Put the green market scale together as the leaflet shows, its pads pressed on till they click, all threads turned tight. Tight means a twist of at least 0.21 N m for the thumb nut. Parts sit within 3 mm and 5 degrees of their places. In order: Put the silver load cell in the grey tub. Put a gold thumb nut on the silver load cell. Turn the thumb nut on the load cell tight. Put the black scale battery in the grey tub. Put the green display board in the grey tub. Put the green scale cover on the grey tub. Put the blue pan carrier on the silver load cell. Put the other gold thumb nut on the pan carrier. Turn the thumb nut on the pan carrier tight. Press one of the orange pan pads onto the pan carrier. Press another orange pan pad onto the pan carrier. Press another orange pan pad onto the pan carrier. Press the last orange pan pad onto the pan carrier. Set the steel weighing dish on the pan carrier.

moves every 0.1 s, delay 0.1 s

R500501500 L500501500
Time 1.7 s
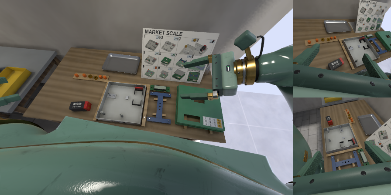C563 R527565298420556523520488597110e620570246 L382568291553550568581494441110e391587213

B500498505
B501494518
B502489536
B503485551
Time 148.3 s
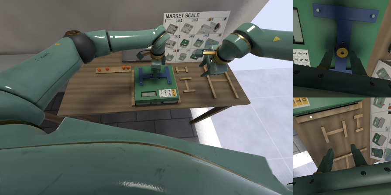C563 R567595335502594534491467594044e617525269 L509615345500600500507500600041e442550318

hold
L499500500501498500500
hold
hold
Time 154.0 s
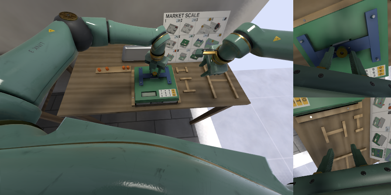C563 R567595335502594534491467594044e617525269 L509615345500600500589500454040e444540320

L500501499500443499500
L500500499501444499500e498512498
L500500499501444500500
L500501499500443500500
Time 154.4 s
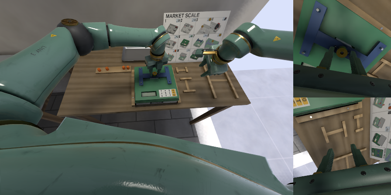C563 R567595335502594534491467594044e617525269 L509616345500600500590500545040e443545319

L500501500500443499500
L500501500501444499500
L500501500501444499500
L500501499500447499500
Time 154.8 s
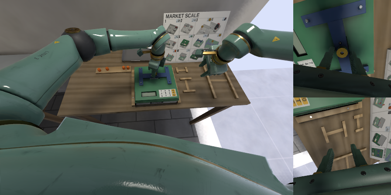C563 R567595336502594534491467594044e617525269 L509616346500600500537500593040e443549318

L499500499500466500500
L499501499500487500500
hold
L500500500
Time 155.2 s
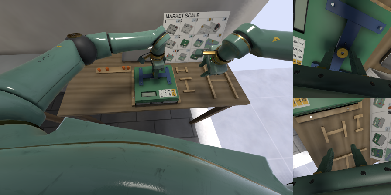C563 R567595336502594534491467594044e617525269 L509616345500600500476500597040e442552318

hold
hold
L500501500500500500478
hold
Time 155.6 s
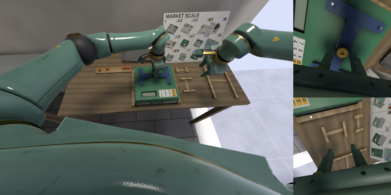C563 R567595336502594534491467594044e617525269 L509616346500600500476500597040e442552318

hold
hold
L500500499500513500500
L500500499500535500500
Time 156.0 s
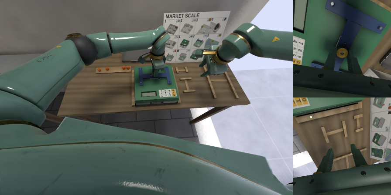C563 R567595336502594534491467594044e617525269 L509616346500600500476500597027e443552318

L500500499500551501500
L500500499500556501500
L500500499500557501500
L500500499499557501500
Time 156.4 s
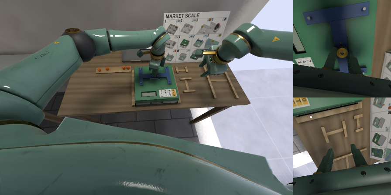C563 R567595336502594534491467594044e617525269 L509616346500600500539500592027e443549318

L500500499499556501500
L500500499500556501500
L500500499500557501500
L500500499500557501500
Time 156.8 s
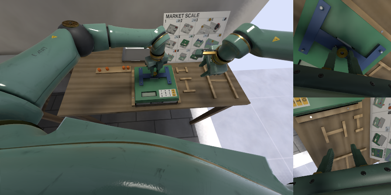C563 R567595336502594534491467594044e617525269 L509616346500600500594500533027e443544319

L500500499499557501500
L500500499499557501500
L500500499500557501500
L500500499500556500500
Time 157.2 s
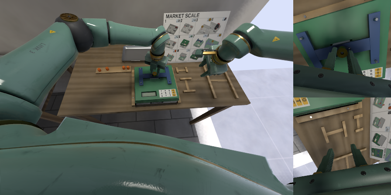C563 R567595335502594534491467594044e617525269 L509616345500600499588500452027e444540320

L500500499500556501500
L500500499500557501500
L500500499500557501500
L500500499500557500500
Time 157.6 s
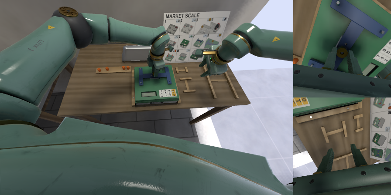C563 R567595335502594534491467594044e617525269 L509616345500600499523500403027e445537320

L500500499499557501500
L500500499499557501500
L500500499499557501500
L500500499499557500500
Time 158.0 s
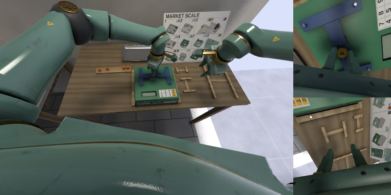C563 R567595335502594534491467594044e617525269 L509616346499600500444499417027e446535320

L500500499499557501500
L500500499500556501500
L500500499500556501500
L500500499500557501500
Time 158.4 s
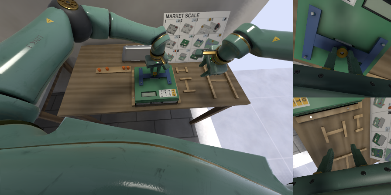C563 R567595335502594534491467594044e617525269 L509616346500600500401500486027e447533320

L500500499500545501513
L500500499500522501500
L500500499500506501500
hold
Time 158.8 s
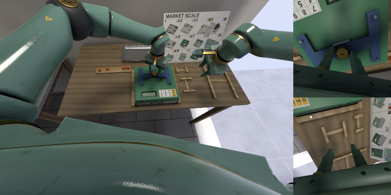C563 R567595335502594534491467594044e617525269 L509616345500600500411500546040e448531320

L499501500500487500500
L499501500500465500500e496506500
L500500499500449500500
L500500499500444499500
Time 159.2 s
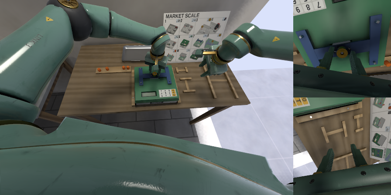C563 R567595336502594534491467594044e617525269 L509616346499600500403499525040e447532320

L500501499501443499500
L500501500501443500500
L500500500500443500500
L499500499500443499500
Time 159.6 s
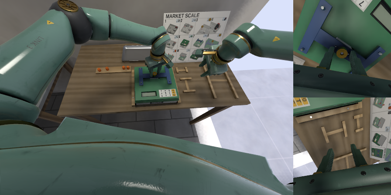C563 R567595335502594534491467594044e617525269 L509616345499600500416499445040e447534320

L499501499501443499500
L500501499501444499500
L501500500501444499500
L500500500500443499500
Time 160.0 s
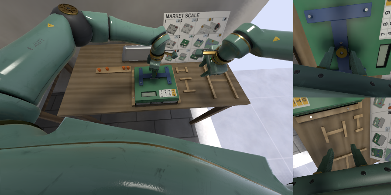C563 R567595335502594534491467594044e617525269 L509616345499600499474499403040e446537320

L500501500500443500500
L499501499500443500500
L500501499501443499500
L500501499501444499500
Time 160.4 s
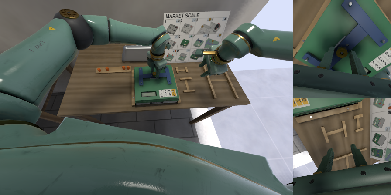C563 R567595335502594534491467594044e617525269 L509616345500600499563499422040e445539320

L500500500500444500500
L500500500500443500500
L500501500501443500500
L500501499501443499500
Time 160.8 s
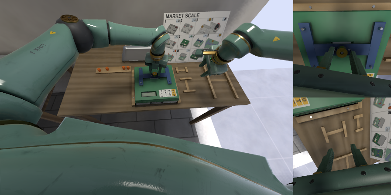C563 R567595335502594534491467594044e617525269 L509616346500600499600500494040e444542320

L500501499501444499500
L500500499500443499500
L500500500500443499500
L499501500500443500500e499513497
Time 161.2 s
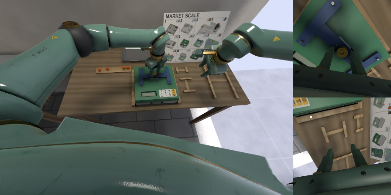C563 R567595335502594534491467594044e617525269 L509616345500600500571500570040e443546319

L499501500500444500500
L500501499500444500500
L500501499501456500500
L500501499501478500500
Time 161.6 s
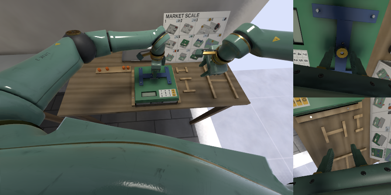C563 R567595336502594534491467594044e617525269 L509616346500600500496500600040e443551318

hold
hold
L500500500500500500478
hold
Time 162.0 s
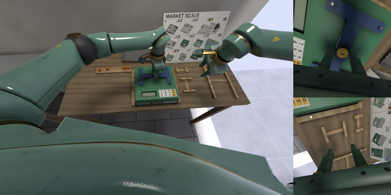C563 R567595336502594534491467594044e617525269 L509616345499600500477500597040e443552318

hold
hold
L500500499500504500500
L500500499500524500500
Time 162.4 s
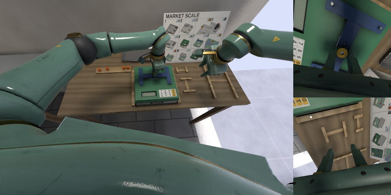C563 R567595335502594534491467594044e617525269 L509616346499600500477500597027e443552318

L500500499499544500500
L500500499499554501500
L500500499500556501500
L500500499500557501500
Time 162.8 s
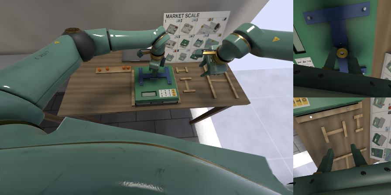C563 R567595335502594534491467594044e617525269 L509616346500600500539500592027e443549318

L500500499500557501500
L500500499500557501500
L500500499499557501500
L500500499499557502500
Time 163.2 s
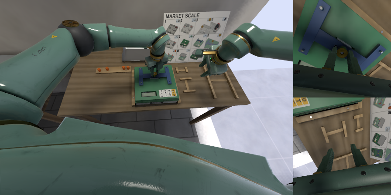C563 R567595335502594534491467594044e617525269 L509616345500600500594500533027e443545319

L500500500500557502500
L500500500500557501500
L500500500500553500500
L500500500500533500500
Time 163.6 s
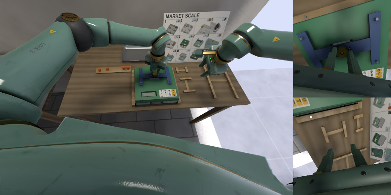C563 R567595336502594534491467594044e617525269 L509616346499600500592501461027e445541320

L500500500500512500500
hold
hold
L500500500500523501490
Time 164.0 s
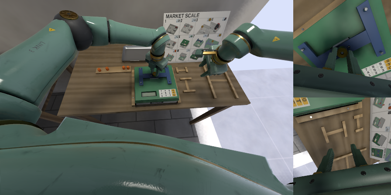C563 R567595335502594534491467594044e617525269 L509616346499600500577501436026e445539320

L500500500500546501500
L500500500500556501500
L500500500500557501500
L500500499500557502500
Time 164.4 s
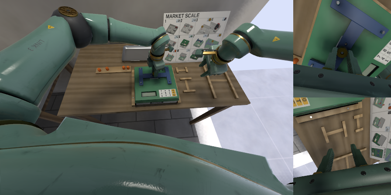C563 R567595336502594534491467594044e617525269 L509616346500600501534501406025e445538320

L500500499500557502500
L501500499500557502500
L500500499499557501500
L500500499499557501500
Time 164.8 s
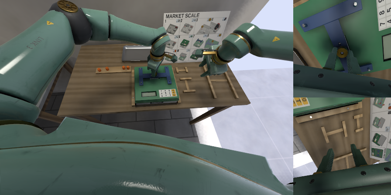C563 R567595335502594534491467594044e617525269 L509616346499600501444501417025e446535320

L500500499499557501500
L500500499499556502500
L500500499500556502500
L500500499500557502500
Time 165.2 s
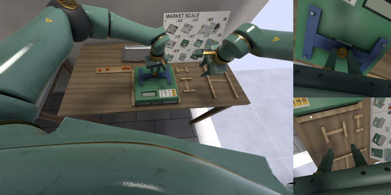C563 R567595335502594534491467594044e617525269 L509616346500600501401500486025e447533320

L500500499499554502515
L500500499500498500500
L500500500501476499500
hold
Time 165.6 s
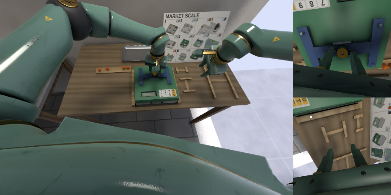C563 R567595336502594534491467594044e617525269 L509616346500600501401500517040e447531320

hold
hold
L500501499500500500475
hold
hold
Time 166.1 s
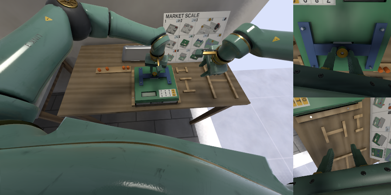C563 R567595336502594534491467594044e617525269 L509616346500600501401500514026e447532320

hold
hold
L500501500500504500500
L500501500500508500500
L500501500500511500500
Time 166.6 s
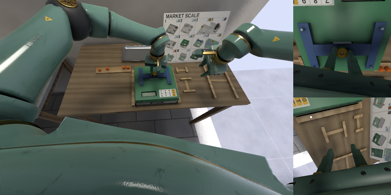C563 R567595336502594534491467594044e617525269 L509616346500600501402500518026e447532320

L500500500500511500500
L500500499500509500500
hold
hold
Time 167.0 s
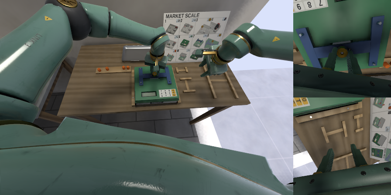C563 R567595335502594534491467594044e617525269 L509616346501600501405500530026e447531320

L500500499500502500514
hold
hold
hold
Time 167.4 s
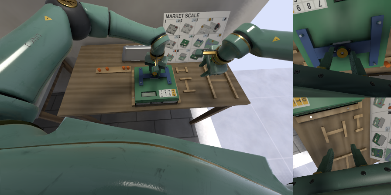C563 R567595335502594534491467594044e617525269 L509616346501600501405500531040e447531320

hold
L499498500
L499493500
L496490501500497501500
L492490503499494501500
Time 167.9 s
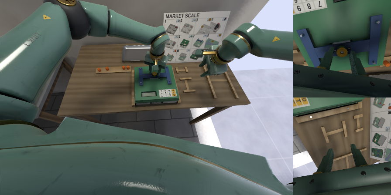C563 R567595335502594534491467594044e617525269 L509616346501600501405500532040e447530320

L487493505497490501500
L484496506495486501500
L483498506495484500500
L483499506495483500500
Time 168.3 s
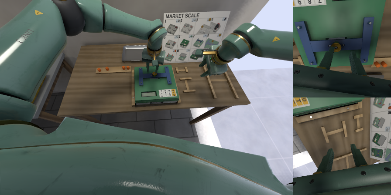C563 R567595336502594534491467594044e617525269 L504612348499600497402500518040e444529320

L483500507495482500500
L482500507494482500500
L483500506494482500500
L483500506495483499500
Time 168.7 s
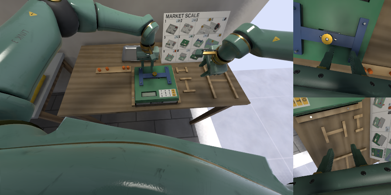C563 R567595335502594534491467594044e617525269 L497611351501599489400500493040e439530321

L483501507495483499500
L483501507495482498500
L483501507495482498500
L483501507495482498500
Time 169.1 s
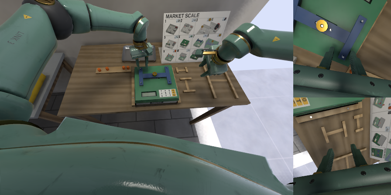C563 R567595335502594534491467594044e617525269 L490611354506598482406500467040e433532320

L484501507495483497500
L484501507496483497500
L484501508496482497500
L484501508496482496500
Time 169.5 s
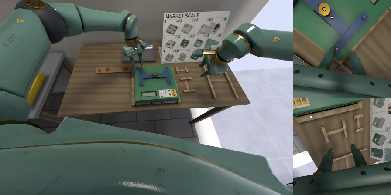C563 R567595335502594534491467594044e617525269 L484611356514597478415500447040e427534320

L485501508496483496500
L484502508496483496500
L484502509497482496500
L484502509498482497500
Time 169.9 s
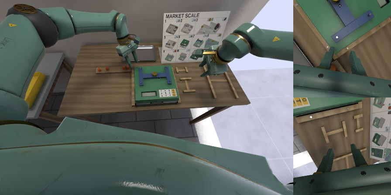C563 R567595335502594534491467594044e617525269 L476611361526594477435500424040e420536318

L484503509499482498500
L484503511500482499500
L483504511500481500500
L483505511501481500500
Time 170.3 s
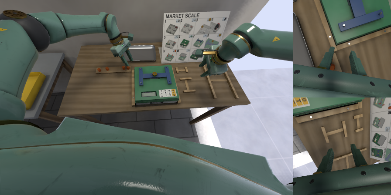C563 R567595336502594534491467594044e617525269 L469612365534593484457500410040e413538316

L484507510501482500500
L484508511500482500500
L485510511500482500500
L486512511501482500500
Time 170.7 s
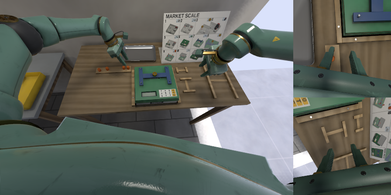C563 R567595336502594534491467594044e617525269 L463615369537593492480500402040e407540314

L490514510501482500500
L494515509501482500500
L498516507500484500500
L501514504500487499500
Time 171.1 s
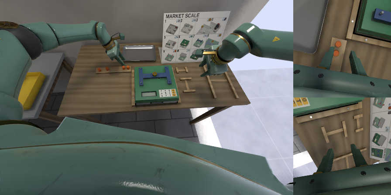C563 R567595336502594534491467594044e617525269 L458620374537593503507500400040e405543313

L502510502501491500500
L501506501501494500500
L501503501
L500501500500499500500
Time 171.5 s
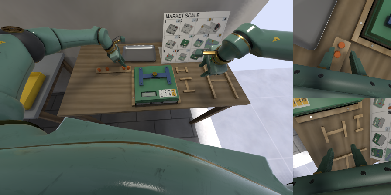C563 R567595335502594534491467594044e617525269 L458625376536593509525500403040e405545313

hold
hold
L501504500
L503508501
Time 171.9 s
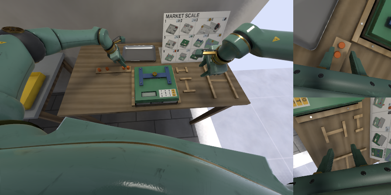C563 R567595335502594534491467594044e617525269 L458625376536593510526500403040e405545312

L506514502500499500500
L508519503
L508519502500499500500
L506516501
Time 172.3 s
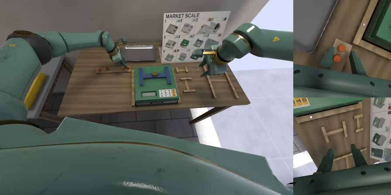C563 R567595336502594534491467594044e617525269 L460629377536593510526500404040e409549313

L503511501
L503508500
hold
hold
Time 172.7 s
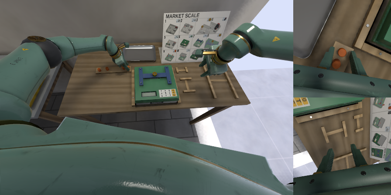C563 R567595335502594534491467594044e617525269 L463636377536593510527500404040e413552314

hold
L500501500500500500460
hold
hold
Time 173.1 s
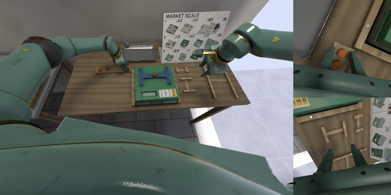C563 R567595336502594534491467594044e617525269 L463636377536593510527500404023e413553314

L500500499
hold
hold
hold
